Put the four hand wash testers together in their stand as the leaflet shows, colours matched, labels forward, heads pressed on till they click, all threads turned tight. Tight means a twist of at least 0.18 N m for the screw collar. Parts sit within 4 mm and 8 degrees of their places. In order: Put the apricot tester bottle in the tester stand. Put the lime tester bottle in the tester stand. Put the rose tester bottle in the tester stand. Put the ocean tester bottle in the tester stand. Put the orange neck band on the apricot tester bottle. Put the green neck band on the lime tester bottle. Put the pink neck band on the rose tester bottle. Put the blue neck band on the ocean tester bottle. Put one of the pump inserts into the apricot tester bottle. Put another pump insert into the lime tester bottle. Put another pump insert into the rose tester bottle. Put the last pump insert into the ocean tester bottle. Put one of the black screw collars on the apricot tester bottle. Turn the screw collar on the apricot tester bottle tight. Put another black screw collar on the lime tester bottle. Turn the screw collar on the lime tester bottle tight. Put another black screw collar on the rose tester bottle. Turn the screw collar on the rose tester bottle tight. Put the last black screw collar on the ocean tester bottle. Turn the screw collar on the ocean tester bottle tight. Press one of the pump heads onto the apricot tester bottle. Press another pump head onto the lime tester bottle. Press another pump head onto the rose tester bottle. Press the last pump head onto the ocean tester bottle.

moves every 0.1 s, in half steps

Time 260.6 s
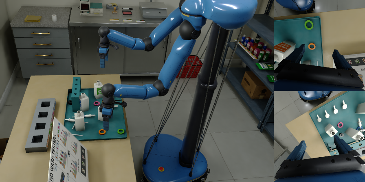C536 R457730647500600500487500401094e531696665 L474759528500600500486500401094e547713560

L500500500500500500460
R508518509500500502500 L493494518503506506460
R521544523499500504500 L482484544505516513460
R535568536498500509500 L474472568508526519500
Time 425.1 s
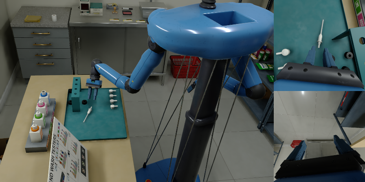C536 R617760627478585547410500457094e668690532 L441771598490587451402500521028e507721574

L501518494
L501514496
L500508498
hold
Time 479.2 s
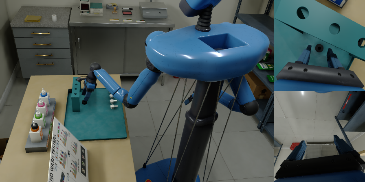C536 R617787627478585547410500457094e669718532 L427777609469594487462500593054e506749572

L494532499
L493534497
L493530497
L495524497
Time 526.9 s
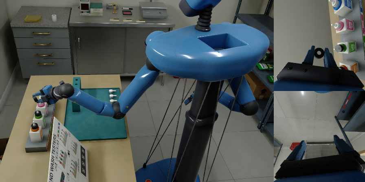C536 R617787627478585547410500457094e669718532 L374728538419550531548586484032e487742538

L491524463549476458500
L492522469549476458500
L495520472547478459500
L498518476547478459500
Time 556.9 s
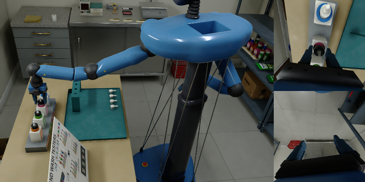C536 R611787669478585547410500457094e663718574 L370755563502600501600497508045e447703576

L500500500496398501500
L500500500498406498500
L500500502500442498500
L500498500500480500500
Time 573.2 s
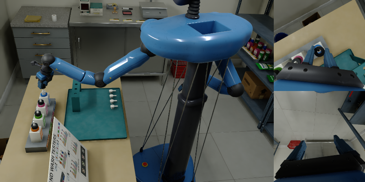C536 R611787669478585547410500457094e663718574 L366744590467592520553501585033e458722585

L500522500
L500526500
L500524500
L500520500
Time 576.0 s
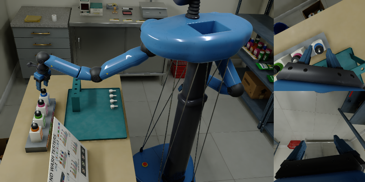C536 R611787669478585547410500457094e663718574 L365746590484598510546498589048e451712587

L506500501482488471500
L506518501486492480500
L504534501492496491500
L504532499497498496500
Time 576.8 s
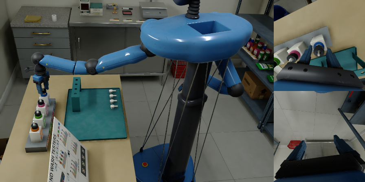C536 R611787669478585547410500457094e663718574 L366753590500600500540500592048e446703591

hold
L500500500500500500460
L500500500500500500460
L500500500500500500460
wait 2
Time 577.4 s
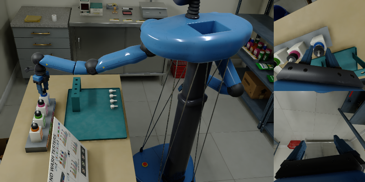C536 R611787669478585547410500457094e663718574 L366753590500600500540500592043e446703591

L500498500500500500464
hold
hold
L500500500500524500500
L502500500500566500500
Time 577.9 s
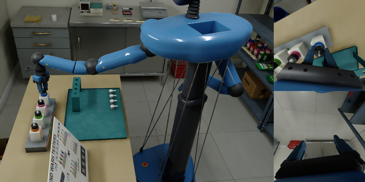C536 R611787669478585547410500457094e663718574 L366753590500600500542500591033e446703591

L502500500500594500500
L502500500500604500500
L502500500500604500500
L502500498500604500500
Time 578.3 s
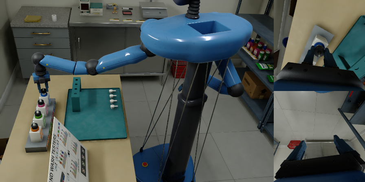C536 R611787669478585547410500457094e663718574 L367753590499600500595501532033e446704591

L500500498502604500500
L500500498500604500500
L500500500500604500500
L500500500500604500500
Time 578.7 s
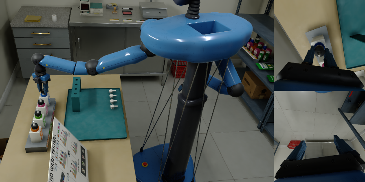C536 R611787669478585547410500457094e663718574 L367754589499600500593501463033e446704590

L500500500500604500500
L500500500500604500500
L498500500500604500500
L498500500500604500500
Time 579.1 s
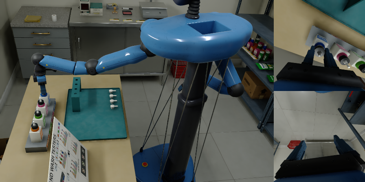C536 R611787669478585547410500457094e663718574 L366754589500600500538500407033e446703590

L498498500500604500500
L498498500500604500500
L498500500500604500500
L500500500500604500500
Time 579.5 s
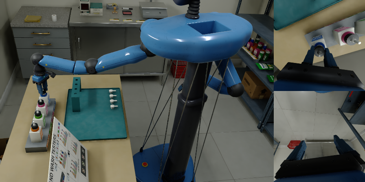C536 R611787669478585547410500457094e663718574 L366754589500600500459500409033e445702590

L500500502500604502500
L498500502500604500500
L498498502500604500500
L500498502500604500500
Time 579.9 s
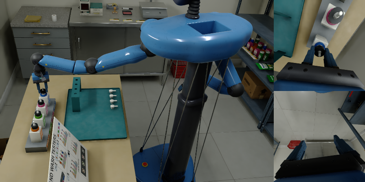C536 R611787669478585547410500457094e663718574 L366754590500600500403500475033e445702590

L500500502500604500500
L500500500500604500500
L500500500502604500500
L500500502502604500500
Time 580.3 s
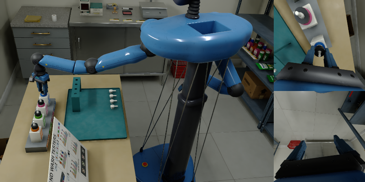C536 R611787669478585547410500457094e663718574 L366754590501600500415501553033e445702591

L502500502500604502500
L502500502500604502500
L500500502500580500500
L500498500500538500500
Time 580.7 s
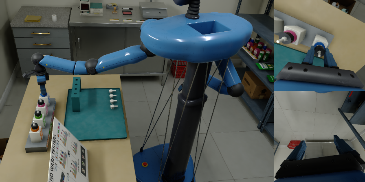C536 R611787669478585547410500457094e663718574 L366754590500600499472501596033e446703591

hold
L500500500
hold
L500500500500500500512
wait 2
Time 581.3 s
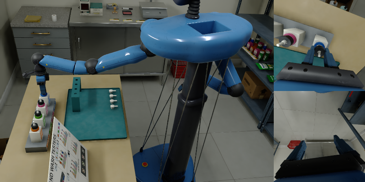C536 R611787669478585547410500457094e663718574 L366754590500600499476501597033e446703591

hold
hold
hold
L500498500500476500500
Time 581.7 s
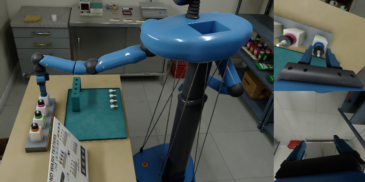C536 R611787669478585547410500457094e663718574 L366754590500600499476501597045e446703591

L500498500500432502500
L500500500500404502500
L502502500500396500500
L500500500500394500500
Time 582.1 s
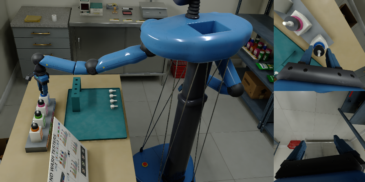C536 R611787669478585547410500457094e663718574 L366754590499600499429500570045e446703591

L500500500500394500500
L500500500500394502500
L500500500500394502500
L502500500500394500500
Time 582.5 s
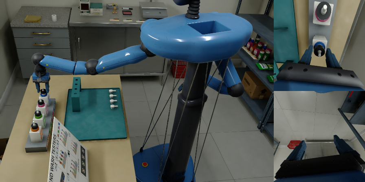C536 R611787669478585547410500457094e663718574 L366754590499600499401499486045e446704591

L500498500500394500500
L500500500500394500500
L502500500500394500500
L502500498500394502500
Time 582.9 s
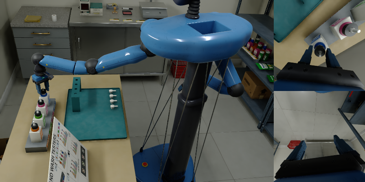C536 R611787669478585547410500457094e663718574 L366754590500600499443499418045e446703591

L500500498500394502500
L500502500500394500500
L500500500500396500500
L500500500500396500500
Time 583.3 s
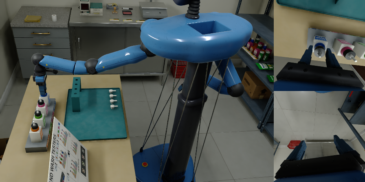C536 R611787669478585547410500457094e663718574 L366755590500600499520499402045e446703591

L500500500500394502500
L500500500500394502500
L502500500500394500500
L502498500500394500500
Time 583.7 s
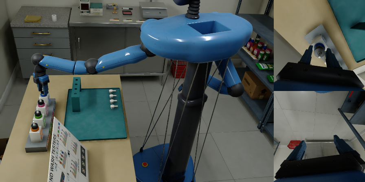C536 R611787669478585547410500457094e663718574 L366755590500600499580499440045e446702591

L500500500500394502500
L500500500500394502500
L500500500500394500500
L500500500500420500500
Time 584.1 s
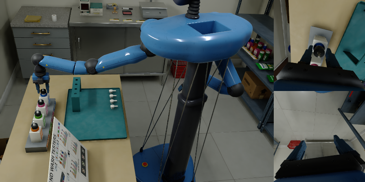C536 R611787669478585547410500457094e663718574 L366755590501600499596499527045e446702591

L500500500500462500500
hold
hold
L500498500500502500460
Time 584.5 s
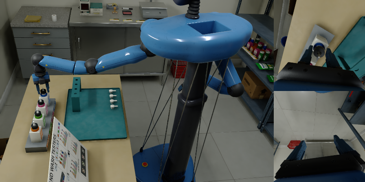C536 R611787669478585547410500457094e663718574 L366755590501600500590499543045e446702591

L500500500500502500460
L500500500500500500460
L500500500500500500463
hold
hold
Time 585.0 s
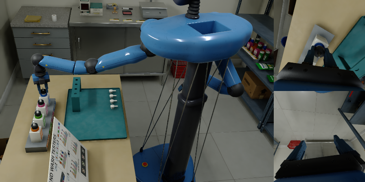C536 R611787669478585547410500457094e663718574 L366755590501600500591499542032e445702591

L500498500500508500500
L500498500500544500500
L500500500500584500500
L500500500502602500500
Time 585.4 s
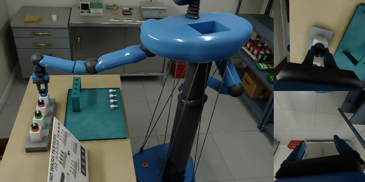C536 R611787669478585547410500457094e663718574 L366755590501600499599499510032e445702591

L500500500502606500500
L500500500502606500500
L500500502502606500500
L502500502502606500500
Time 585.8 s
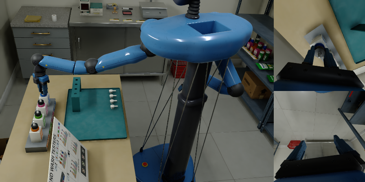C536 R611787669478585547410500457094e663718574 L366755589501600499575499434032e445702591

L502500502502606500500
L502500502502606498500
L502500502502606498500
L502500500502606498500
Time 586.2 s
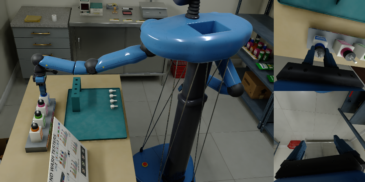C536 R611787669478585547410500457094e663718574 L366755590501600499514499401032e446703591

L502500500502606498500
L502500500502606498500
L502500500502606498500
L502500500500606498500
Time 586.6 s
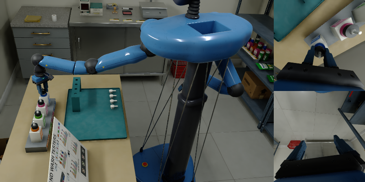C536 R611787669478585547410500457094e663718574 L366755590501600500437500422032e446702590

L502500502500606498500
L502500500500606498500
L502500500500606498500
L502500500500606498500
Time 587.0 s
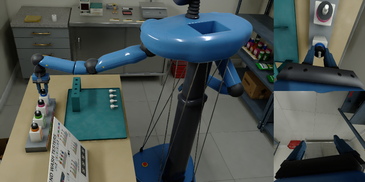C536 R611787669478585547410500457094e663718574 L366755590500600499400500503032e446703591

L502500500500606498500
L502500500500606498500
L502500498500606498500
L502500498500606498500
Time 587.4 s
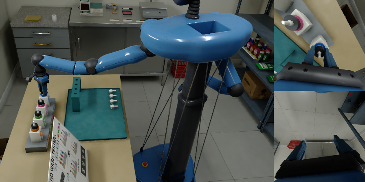C536 R611787669478585547410500457094e663718574 L366755590500600499434501575032e446703591

L502500500500598498500
L502500500500560498500
hold
hold
